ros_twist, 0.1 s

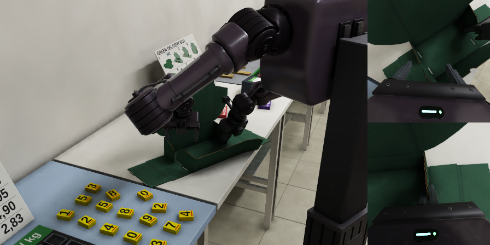R 467 -99 18, 46 -1 -89, -3 -100 0, 3. L 434 142 118, 38 -30 -88, -64 -77 -1, 88. Base. Camera -627 982 783, 71 -57 -41, -62 -78 0

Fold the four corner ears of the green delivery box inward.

right_twist: {linear: {x: 0.000, y: 0.000, z: 0.000}, angular: {x: 0.00, y: 0.00, z: 0.00}}
right_gripper: {position: 0.005}
left_twist: {linear: {x: -0.011, y: 0.010, z: 0.003}, angular: {x: -0.08, y: -0.06, z: 1.21}}
left_gripper: {position: 0.085}
cmd_vel: {linear: {x: 0.000, y: 0.000}, angular: {z: 0.00}}
